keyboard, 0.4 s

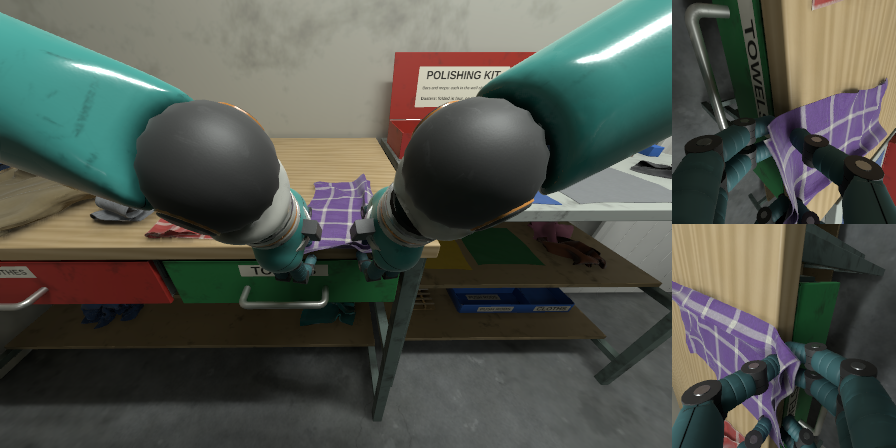R 49 229 282, -12 77 63, 15 64 -76, 0, tips 0 -8 141, 12 6 143, -12 6 143. L -48 228 282, 9 76 64, 13 -65 75, 10, tips 0 14 146, 12 -14 147, -12 -13 147. Base. Head 0 33. Camera 1055, 0 54 84, 100 0 0

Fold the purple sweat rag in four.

R> r9 s2 thumb 0 1 0 index 0 -2 0 middle 0 -3 -1 L> r9 s2 x10 thumb 0 -5 0 index 0 5 0 middle 0 5 0
